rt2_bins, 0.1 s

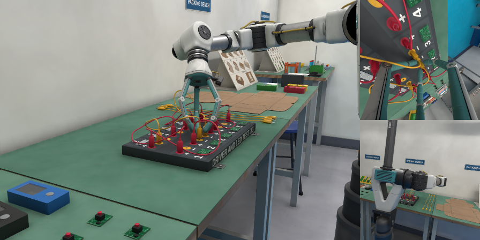R 444 139 853, -26 51 -82, -41 71 57, 21, tips 0 -16 200, 15 9 199, -15 9 199. Base. Camera 108 947 1102, 42 -87 -25, -90 -44 1

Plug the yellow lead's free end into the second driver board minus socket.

0 128 129 128 115 123 128 224 128 128 128 128 128 128 128 128 128 128 128 128
